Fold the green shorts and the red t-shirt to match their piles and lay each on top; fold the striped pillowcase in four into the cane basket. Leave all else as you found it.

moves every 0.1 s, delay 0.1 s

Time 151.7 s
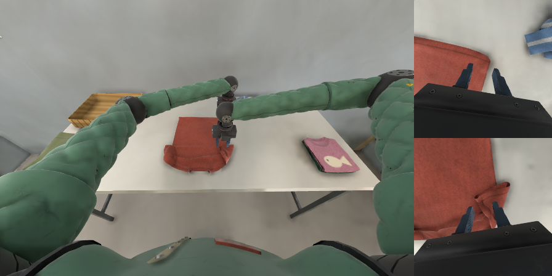C549 R518646363500600500600500498042e636555339 L527648425495600500600505494044e420588362 E500548

R499503499 L498502499
R498508499 L498506499
R497513500 L497511499
R497514501 L497513499
R498513500 L497513499
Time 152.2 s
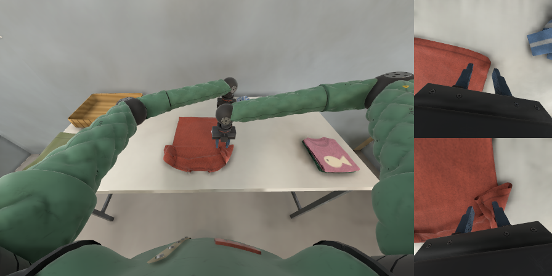C549 R518650363500600500600500498042e635557340 L527651426495600500600505494044e420589362 E500548

R498511499e495507503 L499511499
R499508499 L500508499
R499506499 L499506498
R499503499 L499503499
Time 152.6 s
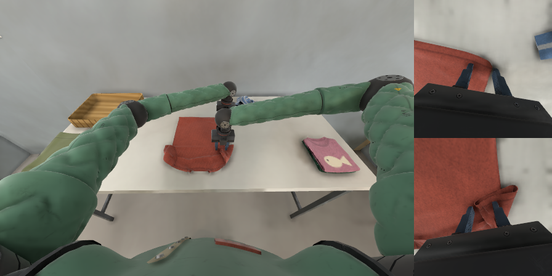C549 R517655364500600500600500498042e634559340 L526656425495600500600505494044e420592361 E500548

R499501499 L499501499
L499501499
hold
R499499499
L499501499500499500500
hold
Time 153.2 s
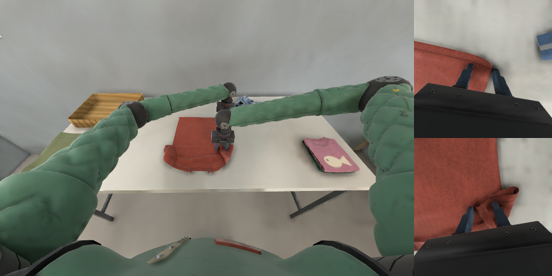C549 R518656364500600500600500498042e634560341 L526657426495600500600505494044e420592361 E500548

hold
R500499499500500500492 L497501499500500500491
R500499499500500500490 L496501499500500500483
R501499499500500500490 L495501499
